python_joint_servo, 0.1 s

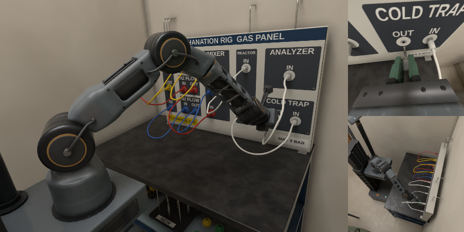R joints 32 51 84 124 22 31, 670 -307 137, 85 -15 -50, -7 -98 17, 14. Torso joints 512. Base. Camera -157 -483 485, 74 57 -35, 58 -81 -10
arm.servo_j([0.553, 0.895, 1.462, 2.161, 0.392, 0.547])
arm.gripper.move(0.014)
torso.move(0.512)
base.move(0.000, 0.000, 0.000)

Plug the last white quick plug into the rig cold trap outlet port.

arm.servo_j([0.538, 0.927, 1.393, 2.089, 0.352, 0.626])
arm.gripper.move(0.000)
